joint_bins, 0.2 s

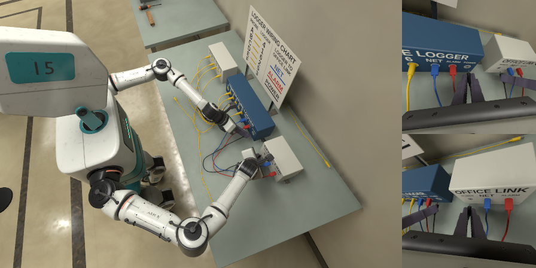R joints 97 47 -114 82 -81 35 39, 656 -222 59, 50 35 -79, 0 -91 -41, 11. L joints 89 6 -105 72 -123 44 93, 658 -87 60, 61 -33 -72, -1 -91 41, 11. Torso joints 357. Base. Camera 334 -481 973, 11 46 -88, 94 -34 -7

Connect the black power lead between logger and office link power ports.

126 125 131 121 132 129 122 0 128 126 129 122 133 127 122 0 128 128 128 128
